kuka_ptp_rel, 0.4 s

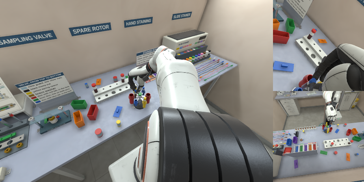R joints 40 -18 125 19 68 -95, 433 -149 225, 0 0 -100, 94 34 0, 15, tips 31 52 178, 30 83 176, 6 95 178, -14 57 94, -31 55 84. Torso joints 433. Base. Head -32 45. Camera 10 113 702, 60 -37 -70, -52 -85 0

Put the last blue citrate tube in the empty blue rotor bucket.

PTP_REL {A1 -0.35, A2 1.11, A3 0.26, A4 -0.34, A5 -0.83, A6 0.45}
GRIP(0.6)
